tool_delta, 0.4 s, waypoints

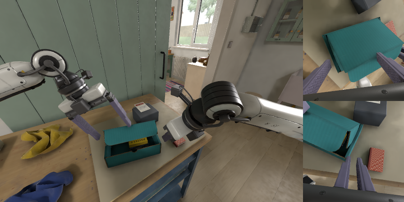R 64 332 292, -27 87 42, 83 0 55, 16. L -145 293 292, 39 92 6, 91 -39 12, 121. Base. Camera 450, 0 51 86, 100 0 0

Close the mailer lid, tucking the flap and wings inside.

R499501476516502475485 L474486544502499500499 B500500500
